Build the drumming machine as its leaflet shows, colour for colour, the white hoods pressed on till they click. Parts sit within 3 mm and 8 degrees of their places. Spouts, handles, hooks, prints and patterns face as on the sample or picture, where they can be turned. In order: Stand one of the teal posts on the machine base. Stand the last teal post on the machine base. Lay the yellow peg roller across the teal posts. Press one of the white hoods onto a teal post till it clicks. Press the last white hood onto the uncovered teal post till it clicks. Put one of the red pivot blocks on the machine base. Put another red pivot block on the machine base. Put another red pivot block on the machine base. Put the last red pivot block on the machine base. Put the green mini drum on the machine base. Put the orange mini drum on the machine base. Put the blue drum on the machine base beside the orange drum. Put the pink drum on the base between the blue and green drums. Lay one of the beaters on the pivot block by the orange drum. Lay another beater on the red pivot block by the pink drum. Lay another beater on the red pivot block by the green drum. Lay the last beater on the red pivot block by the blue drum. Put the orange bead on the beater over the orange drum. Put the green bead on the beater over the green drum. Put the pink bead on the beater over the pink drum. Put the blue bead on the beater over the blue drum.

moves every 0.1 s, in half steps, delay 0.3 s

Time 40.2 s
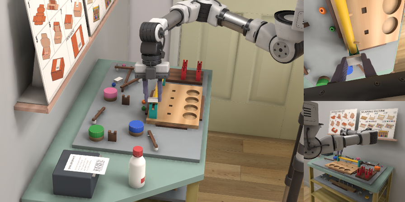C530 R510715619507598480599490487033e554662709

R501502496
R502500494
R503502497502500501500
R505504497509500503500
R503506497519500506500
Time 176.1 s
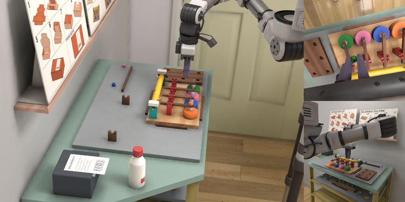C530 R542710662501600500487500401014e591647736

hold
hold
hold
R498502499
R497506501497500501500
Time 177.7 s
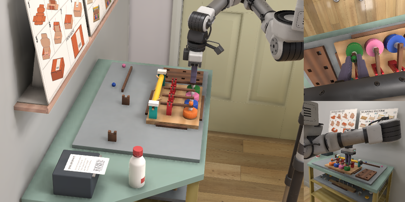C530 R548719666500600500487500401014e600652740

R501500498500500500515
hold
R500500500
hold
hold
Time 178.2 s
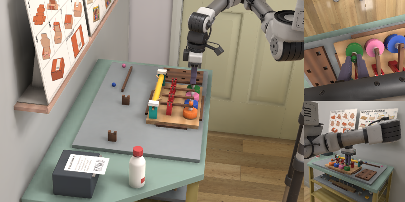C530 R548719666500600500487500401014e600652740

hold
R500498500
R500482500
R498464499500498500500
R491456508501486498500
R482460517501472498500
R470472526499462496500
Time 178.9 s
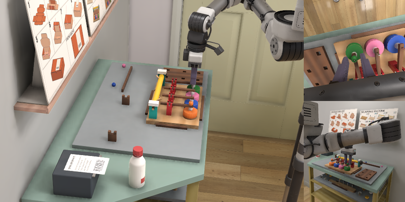C530 R548718666500600500487499401029e600651740

R462484532499460496500
R459496535499460496500
R458500537501460498500
R458504537501458498500
R458504537501458498500
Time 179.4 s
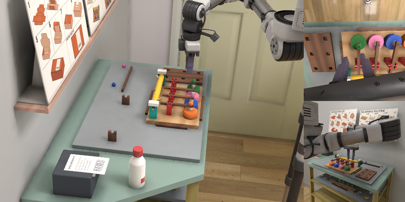C530 R542710670502600500510499401029e600651740

R458506537501458496500e480524498
R458508537503460497500
R459510535503460499500
R459510535503460499500
R459508535501458498500
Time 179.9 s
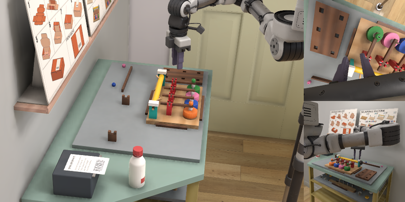C530 R531711679504600501544499410029e596656740

R459510535501458498500
R458510537503458499500
R458510537503458499500
R458510537503458499500
R458510537503460499500
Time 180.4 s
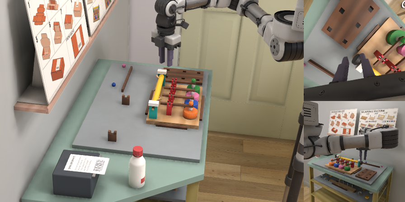C530 R521713688506600504573499432029e592660739

R458510537504460499500
R457510534504458499500
R456510536503458499500
R458510537502460501500
R458510537502460501500
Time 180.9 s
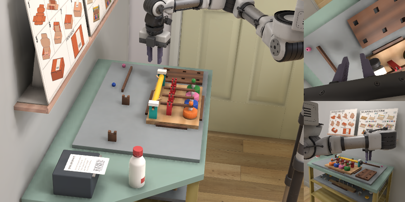C530 R510716697505600508592499461029e587662737

R459510535504458501500
R456512536504458501500
R457512534504460501500
R456512536502460501500
R457512534502458501500
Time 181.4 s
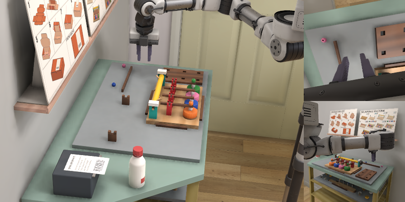C530 R500718706502599512600499496029e582663735

R457516534504458501500
R459516535503460503500
R458520532503460503500
R462522532503460503500
R471528524502466501500
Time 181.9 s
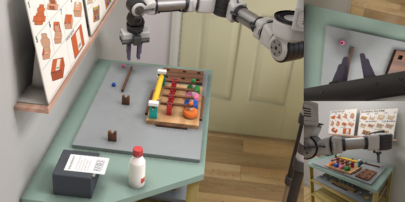C530 R489721715497599514595499532029e578665732

R480528517502476501500
R490520505502486501500
R497508501
hold
hold
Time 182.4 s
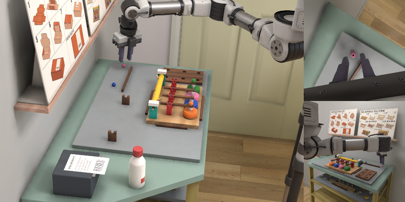C530 R480727722492599514581499558029e575668731

hold
R497520501499500502500
R497538501501500504500
R497538501
R497518501
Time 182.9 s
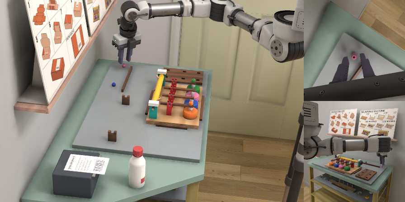C530 R480728722491599514580499561029e575669731

R500504500
hold
R500500500500500500495
hold
hold
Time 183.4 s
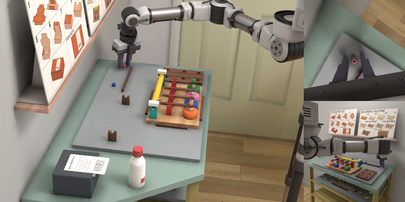C530 R480734722489598514580500561029e575672731

hold
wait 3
R500500500500500500495
hold
R500500500500500500495
hold
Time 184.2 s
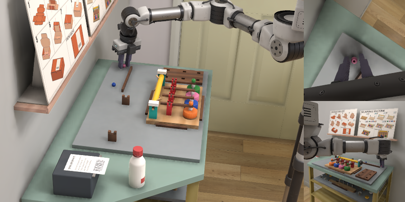C530 R480734722489598514580500561019e575672731

R500500500500500500496
hold
R500500500500500500496
R500496500500500500505
R500478500
R503458497
R513438485500496500500
R529432470500492500500
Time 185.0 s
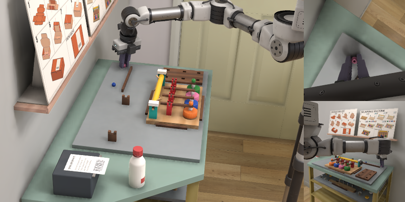C530 R480734722489598514580500561014e575672731

R549438449500488500500e537476521
R564454433500484500500e541478522
R574468421500478500500e545486523
R578476418499474497500e544488521
R578478416499472497500e537488516
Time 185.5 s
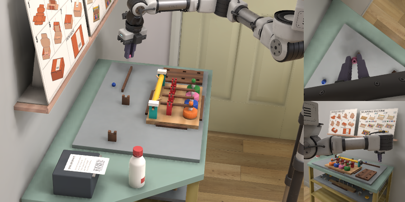C530 R487719715487598514576501565014e580665733

R577484414501472498500
R577486414500470500500
R579486414498468499500
R579484414498466499500
R579484414501468498500
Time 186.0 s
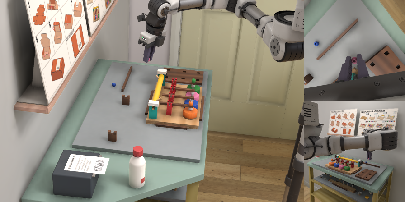C530 R506714694485598511559500581014e590661738

R577484414501468498500
R577486414501470498500
R577490414498472499500
R577494414498474499500
R574504415498478499500
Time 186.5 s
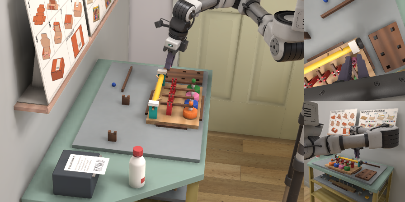C530 R526710673483598507535500594014e594658739

R567516423501482498500
R547528448501486498500
R523532474
R507522492498496499500
hold
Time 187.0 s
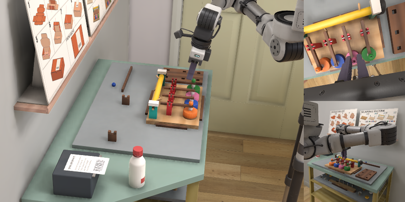C530 R544710653482598503516499599014e589655737

hold
hold
R500502500
R502506501e499512504
R502510501498500499500e503514505
R500512500e501512503
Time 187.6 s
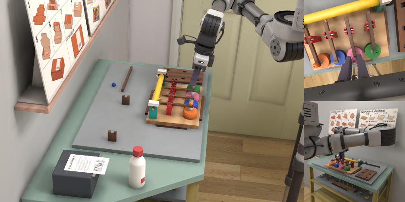C530 R546714651482598502513500599014e587657736

R500512500
R500512500
R500512500
R500512500
R500512500
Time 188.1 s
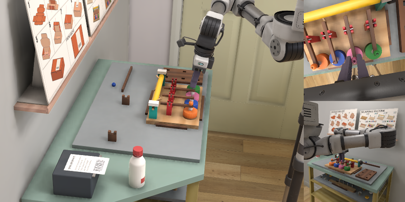C530 R546716651482598501513501599014e587659736

R500510500
hold
hold
hold
R500500500500500500515
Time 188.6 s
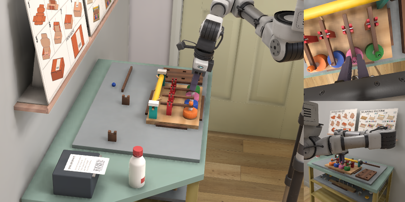C530 R546719651482598501513501599014e586661736

hold
hold
hold
hold
hold
hold
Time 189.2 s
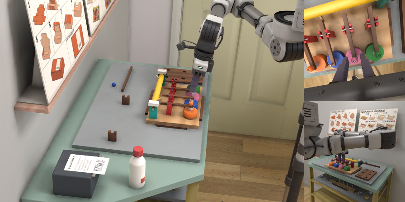C530 R546719651482598501513501599029e586661736

hold
R500488500
R500470500
R492452504
R480444510
R454454518
R425474528
R404494536
R396508540
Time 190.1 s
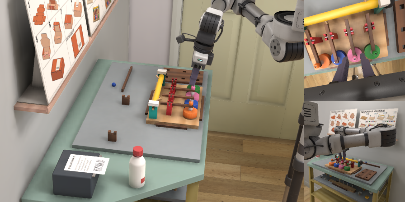C530 R544711652482598501513501599029e587657736

R396516540
R396518540
R396520540
R398522540500500500500
R396524540
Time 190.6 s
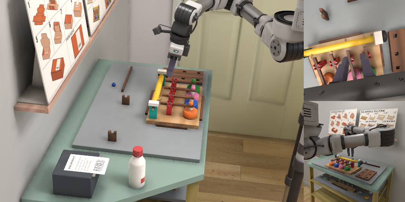C530 R522709661483598501513501599029e583658735

R396524540
R397528538
R399530538
R404538536
R411546534
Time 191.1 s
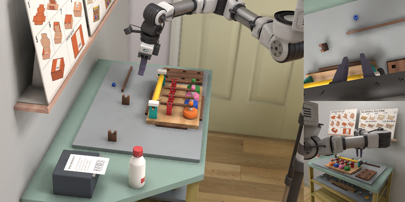C530 R496715671483599501513501599029e574662730

R433552524500500500500
R460546512
R484532503
R496514501e498518499
R500504500e503512503
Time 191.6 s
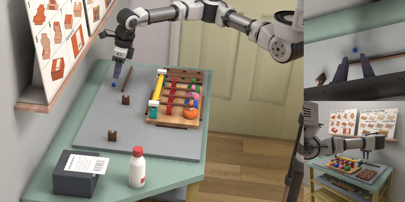C530 R474724679483599502513501599029e564668721

Re499504504
hold
R501504498
R500522500
R497538501501500503500
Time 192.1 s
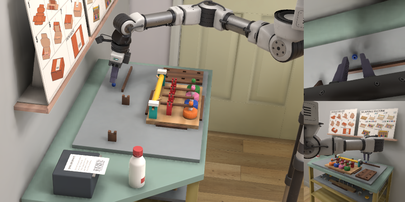C530 R472728680483599502513501599029e563671721

R499534502
R500518500
hold
hold
R500500500500500500495
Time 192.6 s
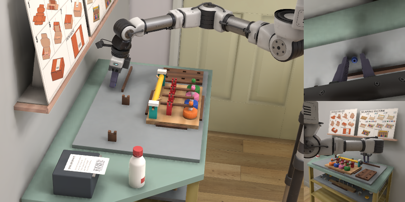C530 R472734680482598502513500599029e563674721

hold
hold
hold
R500500500500500500495
hold
R500500500500500500495
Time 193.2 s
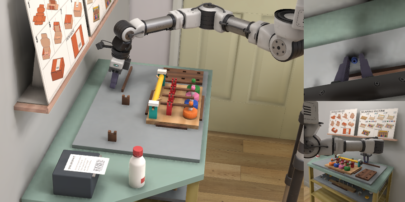C530 R472734680482598502513500599024e563674721

hold
R500500500500500500495
hold
R500498500
R500480500
R503460499
R515446492
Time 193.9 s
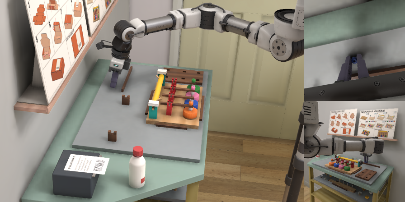C530 R472734680482598502513500599014e563674721

R533444482
R557450466
R579462452
R592472446
R597478443
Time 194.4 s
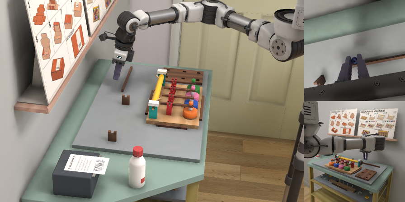C530 R476724677482598502513500599014e564669722

R597480441e525490519
R597482441e522490516
R597482441e516488509
R597484443e514486509
R597482441e506486502
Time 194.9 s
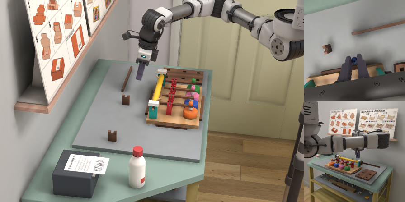C530 R499717664481598502513500599014e572664728

R597484441500500500500e503482499
R597486441e496486494
R597490441
R592494444
R585502448
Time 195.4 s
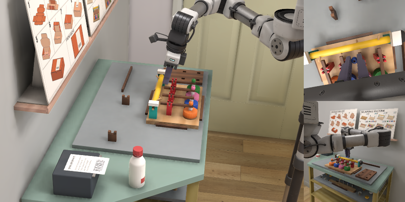C530 R524713650481598502513500599014e575660730

R559512462
R533520477
R511516491
hold
hold
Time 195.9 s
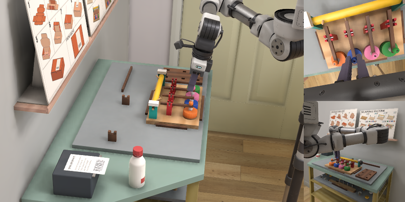C530 R543713638482598502513500599014e571657726

R500500500
hold
R500502500
R499506502
R499510504501500498500
R499510502
R500510500
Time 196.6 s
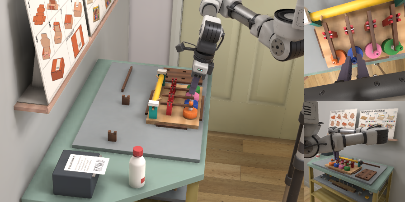C530 R544715637482598502513500599014e570658726

R500512500
R500514500
R500512500
R500512500
R500510500
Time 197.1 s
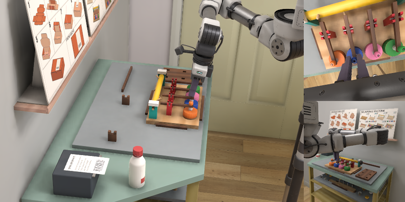C530 R544717638483598502513500599014e570659726

hold
hold
R500500500498500499515
hold
hold
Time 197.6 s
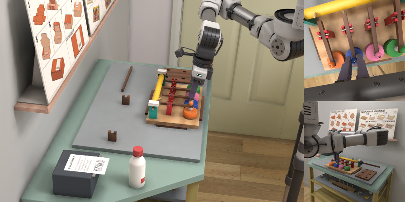C530 R544719638483598502513500599014e570660726

R500496500
R500478500
R500456500500500500521
R500428500
R500412500
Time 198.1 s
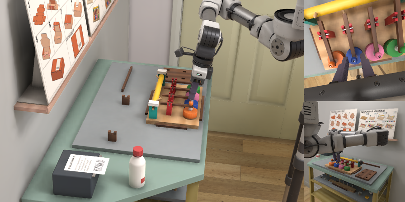C530 R544719638483599501513501599029e570660726

R500422500
R500448500
R500476500
hold
hold
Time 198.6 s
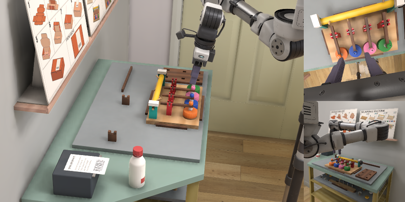C530 R544702638483599501513501599050e572652726

hold
hold
hold
hold
hold
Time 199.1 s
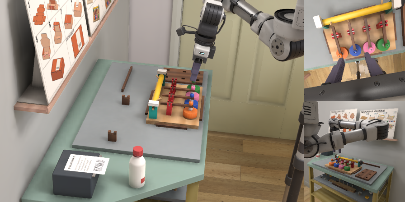C530 R544700638483599502513501599050e572651725

hold
hold
hold
hold
hold
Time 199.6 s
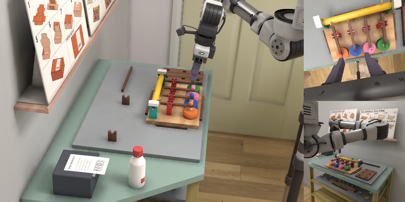C530 R544700638483599502513501599050e572651725

done
